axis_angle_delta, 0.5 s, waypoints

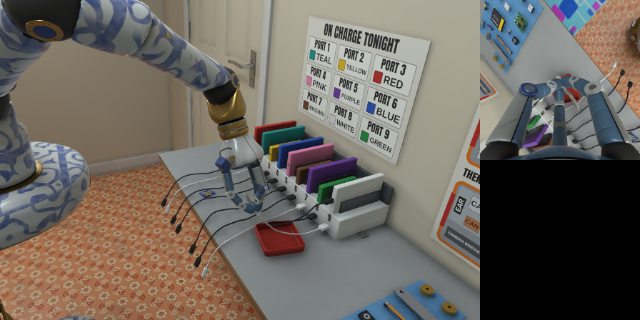R 518 -268 936, 14 -40 -90, -22 88 -43, 2, tips 0 -5 145, 10 4 146, -11 5 147. Base. Camera 198 -784 1367, 42 77 -47, 89 -46 4

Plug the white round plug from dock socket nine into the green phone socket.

position: 2.9 1.2 0.6; rotation: -0.33 -0.09 0.94 21.7; gripper: 0.0; thumb: 0.0 0.1 -0.1; index: -1.7 -0.2 -0.8; middle: 1.7 -0.4 -0.9
